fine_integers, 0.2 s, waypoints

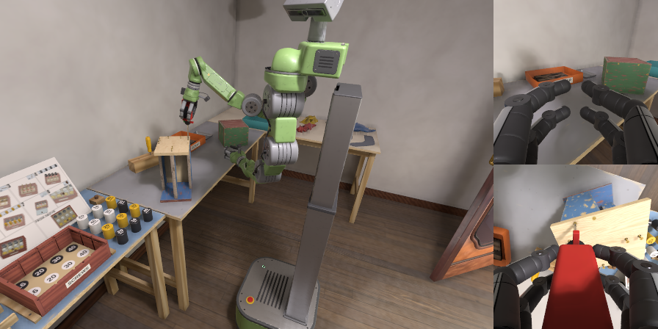R 613 -50 1220, 25 6 -97, -27 96 -1, 34, tips 19 -24 145, 18 26 145, -18 24 145, -18 -24 145. L 462 -252 981, 77 -64 0, -64 -77 0, 11, tips 18 14 147, 18 -14 146, -18 -14 147, -18 13 146. Base. Camera -99 1016 1620, 29 -83 -47, -93 -36 5
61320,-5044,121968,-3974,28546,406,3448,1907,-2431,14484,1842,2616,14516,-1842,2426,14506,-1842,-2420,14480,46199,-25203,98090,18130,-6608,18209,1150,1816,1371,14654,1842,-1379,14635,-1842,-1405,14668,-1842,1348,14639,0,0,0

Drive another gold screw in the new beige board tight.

61474,-5160,119819,-3863,28800,393,1958,1816,1309,12571,1842,-2629,11133,-1842,-2780,11066,-1842,2683,11135,46406,-25206,97990,18161,-6603,18175,1172,1818,1401,14629,1842,-1368,14627,-1842,-1450,14642,-1842,1378,14650,-14,1,0
